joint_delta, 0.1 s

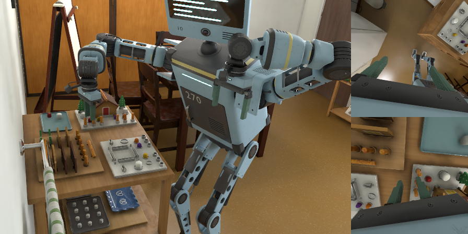R joints 126 53 -102 104 96 -86 52, 499 -281 77, -1 0 -100, -2 -100 0, 35. L joints 23 126 35 126 -44 89 -132, 316 295 290, 0 0 -100, 0 -100 0, 110. Torso joints 417. Base. Camera 1170 905 740, -64 -64 -43, -73 68 8

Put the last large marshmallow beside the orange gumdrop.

R505540484427499496386500 L498500500501499499500500 T501 B500500500
